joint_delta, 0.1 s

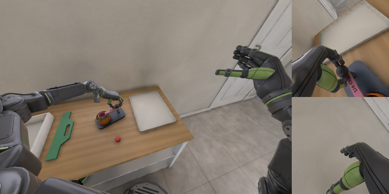R joints 34 31 0 143 30 -65 95, 454 -161 500, 58 81 -2, 76 -54 35, 96, tips 15 -12 123, 21 106 124, 4 106 125, -13 107 122, -28 104 102. L joints 80 65 -97 82 116 -45 -48, 521 341 95, 0 -1 -100, -63 77 -1, 34, tips 15 -23 124, 24 -71 125, 6 -72 125, -10 -43 56, -22 -41 51. Torso joints 444. Base. Camera 103 21 620, 72 17 -67, 23 -97 0

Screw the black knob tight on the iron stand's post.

R500500499498499501500500 L601518357583360616790503t500501500i500499500m500500500r500502506l501502505 B500500500
